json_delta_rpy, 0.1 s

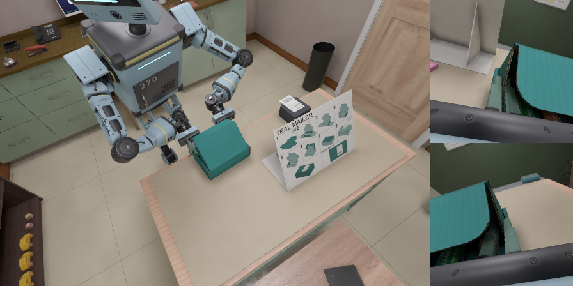R 467 -78 110, 96 -20 -18, -21 -98 -5, 11. L 507 128 114, 97 -16 -18, -16 -99 3, 3. Base. Camera 995 -343 917, -50 35 -79, 67 74 -10

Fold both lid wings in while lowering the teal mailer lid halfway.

{"right": {"position": {"x": -14.8, "y": -4.6, "z": 4.2}, "rotation": {"roll": 0.2, "pitch": 2.0, "yaw": 0.8}, "grip": 0.25}, "left": {"grip": 0.03}}
